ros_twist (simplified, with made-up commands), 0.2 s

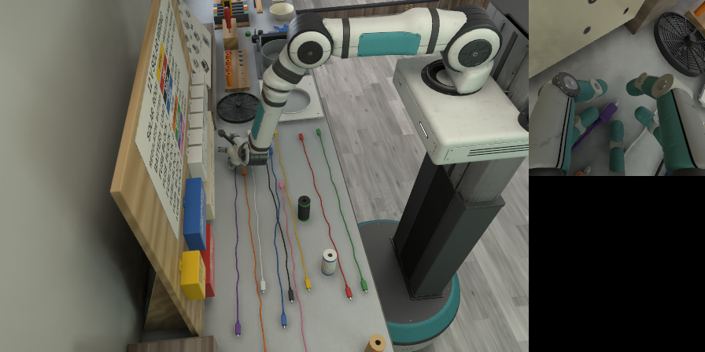R 641 -239 42, 30 -72 -62, -94 -12 -33, 46, tips 0 -31 147, 30 -9 147, 18 25 146, -18 25 146, -30 -10 146. Base. Camera 562 767 1059, -1 -65 -76, -100 8 -5

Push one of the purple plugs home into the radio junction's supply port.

twist: {linear: {x: 0.011, y: -0.011, z: -0.041}, angular: {x: 0.00, y: 0.00, z: 0.00}}
gripper: {position: 0.038}
thumb: {thumb_x: 0.000, thumb_y: 0.029, thumb_z: -0.003}
index: {index_x: -0.025, index_y: 0.010, index_z: -0.005}
middle: {middle_x: -0.016, middle_y: -0.024, middle_z: 0.001}
ring: {ring_x: 0.016, ring_y: -0.024, ring_z: 0.001}
little: {little_x: 0.020, little_y: 0.011, little_z: 0.000}
cmd_vel: {linear: {x: 0.000, y: 0.000}, angular: {z: 0.00}}
